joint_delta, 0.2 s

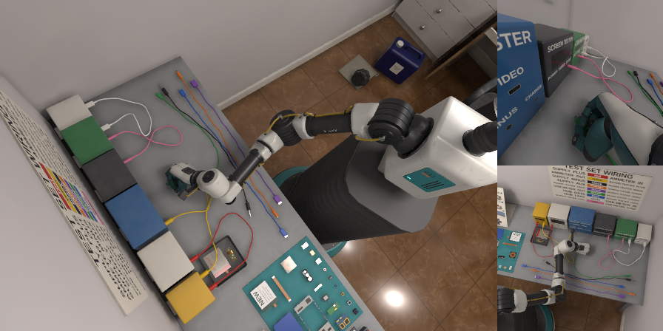R joints 4 40 78 -4 -75 122, 401 -632 2, 39 -16 -91, -38 -93 0, 0, tips 19 38 107, 22 43 97, 7 45 63, -11 43 56, -22 41 51. Torso joints 335. Base. Camera 591 -435 1118, -35 0 -94, -51 84 18

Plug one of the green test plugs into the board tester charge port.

R501498495501502498500t502521486i500494503m500500500r500500500l501499501 B500500500
